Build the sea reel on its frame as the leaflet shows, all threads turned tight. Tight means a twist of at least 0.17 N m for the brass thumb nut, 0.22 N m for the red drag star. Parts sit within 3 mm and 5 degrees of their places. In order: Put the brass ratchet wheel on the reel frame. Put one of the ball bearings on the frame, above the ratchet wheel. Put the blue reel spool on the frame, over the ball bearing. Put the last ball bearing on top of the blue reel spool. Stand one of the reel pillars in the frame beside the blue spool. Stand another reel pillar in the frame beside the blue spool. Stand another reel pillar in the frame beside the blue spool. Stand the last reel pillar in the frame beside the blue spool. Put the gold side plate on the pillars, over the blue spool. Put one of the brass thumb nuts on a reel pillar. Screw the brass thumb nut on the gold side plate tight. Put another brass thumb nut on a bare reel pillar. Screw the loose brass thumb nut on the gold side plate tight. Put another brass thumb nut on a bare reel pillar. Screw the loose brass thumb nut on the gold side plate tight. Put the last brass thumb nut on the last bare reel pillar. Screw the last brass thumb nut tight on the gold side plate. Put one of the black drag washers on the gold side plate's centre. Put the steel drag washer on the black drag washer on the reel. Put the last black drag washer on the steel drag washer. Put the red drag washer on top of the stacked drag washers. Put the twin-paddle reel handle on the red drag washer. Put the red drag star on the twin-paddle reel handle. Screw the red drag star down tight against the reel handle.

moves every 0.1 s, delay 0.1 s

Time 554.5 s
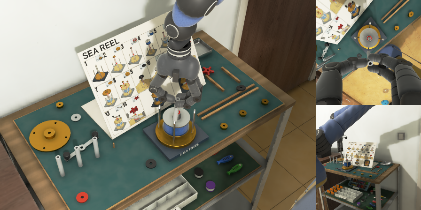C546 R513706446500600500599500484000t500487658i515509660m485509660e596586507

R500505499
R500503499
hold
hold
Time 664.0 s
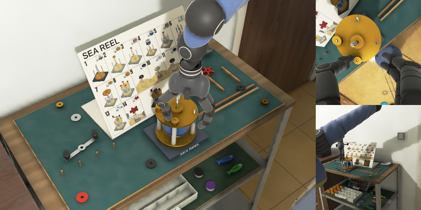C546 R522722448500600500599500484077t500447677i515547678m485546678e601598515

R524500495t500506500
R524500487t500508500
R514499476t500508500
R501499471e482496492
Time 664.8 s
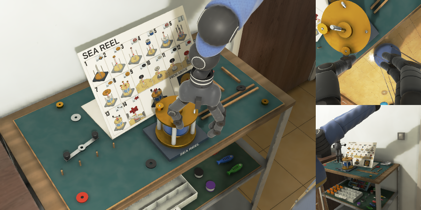C546 R525722439500600500599500484070t500454676i515547678m485546678e594597511

R487499513
R494500518t500496500
R502500520
R510500518e520501508
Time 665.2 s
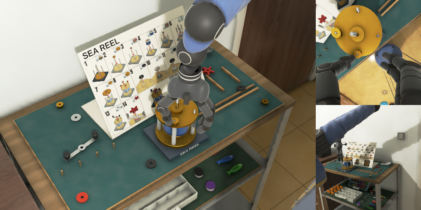C546 R520721444500600500599500484075t500450676i515547678m485546678e596598513

R517500511
R522500502t500504500
R524499494t500506501
R524500487t500508501
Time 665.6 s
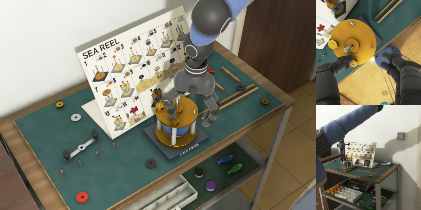C546 R525722449499600500599501483078t500446676i515547678m485546678e602597515

R514500477t500508500
R501500471
R486499478t500500499e477497490
R478499489t500498500
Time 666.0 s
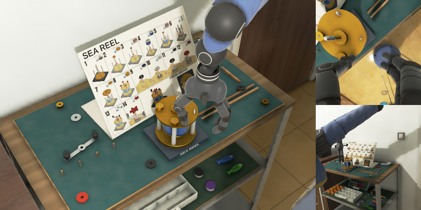C546 R530722440500600500599500484069t500455677i515547678m485546678e597596513

R477499500
R481499506
R487499513t500497500
R493500518
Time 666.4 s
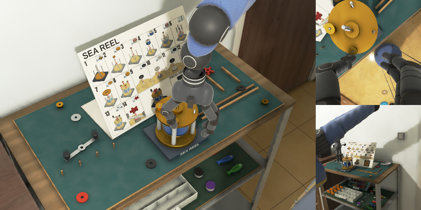C546 R522722440500600500599500484069t500455676i515547678m485546678e593597511

R502500520t500498500
R510500517
R516500511e519500507
R521500504t500504500
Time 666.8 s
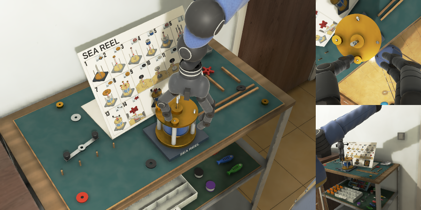C546 R522722448500600499599500484076t500448677i515547678m485546678e600598514

R525499495t500505500
R525499487t500507500
R515500477t500507500
R503500471t500505500
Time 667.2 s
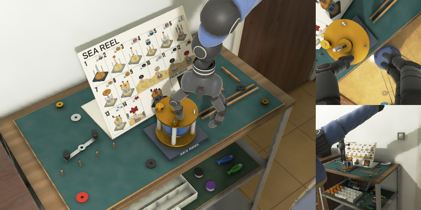C546 R531722446499600500599501483073t500451677i515547678m485546678e603597515

R497499480t500501500
R498499492t500499500
R501499499t500498500
hold
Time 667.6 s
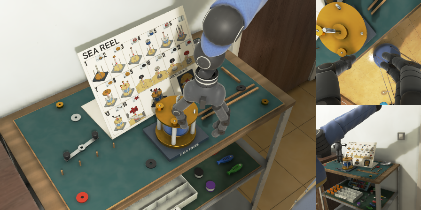C546 R531722439500600500599500484071t500453677i515547678m485546678e599597514

hold
hold
hold
R499499498
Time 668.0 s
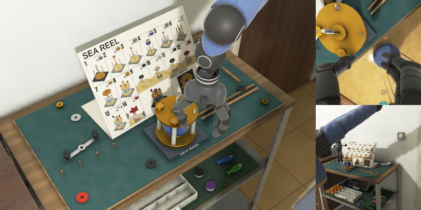C546 R531722440500600500599500484072t500452677i515547678m485546678e599597514

hold
hold
hold
R489499496
R478499494e484499493
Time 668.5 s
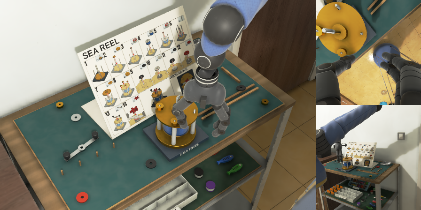C546 R531722440500600500599500484072t500452677i515547678m485546678e599597514

R476499497
R479499504
R486499512
R493499516
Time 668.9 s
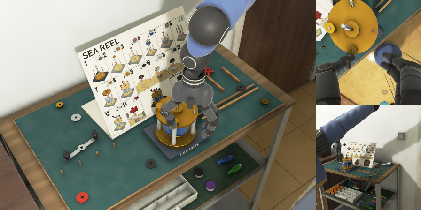C546 R521722440500600500599500484072t500453677i515547678m485546678e593597511

R500499517t500499500
R505499517
R506498514t500502500
R505497510t500503500
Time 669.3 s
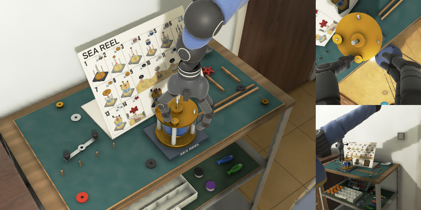C546 R521722448500600500599500484074t500450677i515547678m485546678e599598514

R502497504t500502500
hold
hold
hold
